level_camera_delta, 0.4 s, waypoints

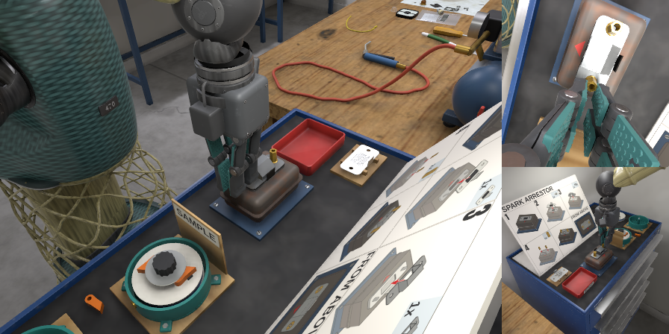R -37 347 372, 1 100 0, 80 -1 -60, 9. Camera 438, -4 67 74, 100 5 0

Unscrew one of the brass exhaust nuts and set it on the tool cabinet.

R512500496500429500491
